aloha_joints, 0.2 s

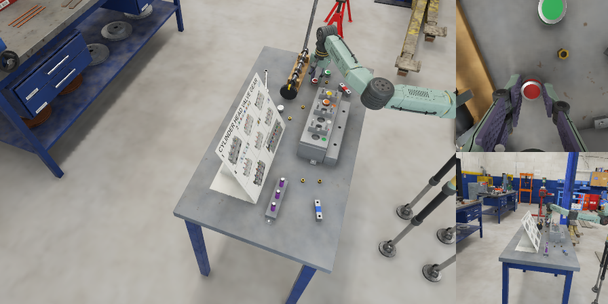R joints -39 97 86 75 -95 -96 53, 837 15 42, 1 0 -100, -100 -1 -1, 29. Torso joints 604. Base. Camera 407 1252 1107, 38 -47 -80, -80 -60 -3
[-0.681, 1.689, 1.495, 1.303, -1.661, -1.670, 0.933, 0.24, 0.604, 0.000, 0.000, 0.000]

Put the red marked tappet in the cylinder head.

[-0.677, 1.711, 1.470, 1.289, -1.674, -1.700, 0.939, 0.16, 0.604, 0.000, 0.000, 0.000]
